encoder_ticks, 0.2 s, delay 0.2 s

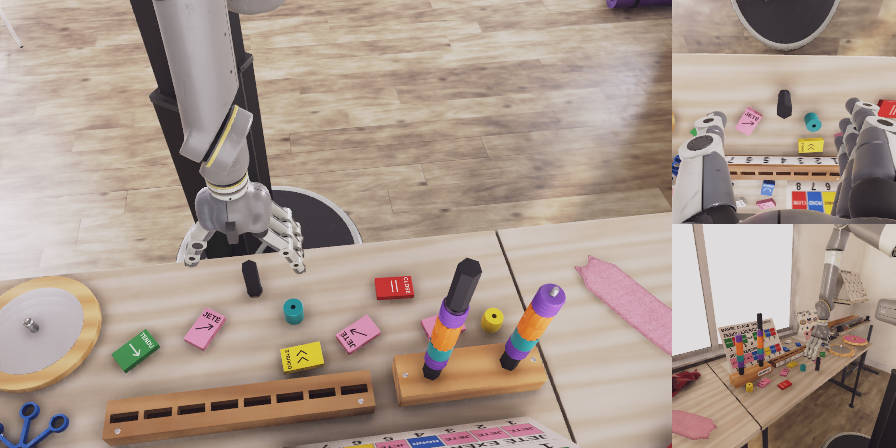R joints 62 51 -1 124 7 5 -104, 240 -355 133, 0 0 -100, 85 53 0, 152, tips 0 -91 176, 30 90 178, 0 89 178, -30 90 178. Torso joints 981. Base. Camera 609 -735 896, -27 53 -80, 89 46 0
2755,2629,2038,3462,2123,2108,865,152,0,-91,176,30,90,178,0,89,178,-30,90,178,981,0,0,2048

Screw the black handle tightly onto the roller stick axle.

2762,2694,2044,3431,2126,2070,879,124,0,-75,177,30,69,178,0,69,179,-30,68,178,981,0,0,2048
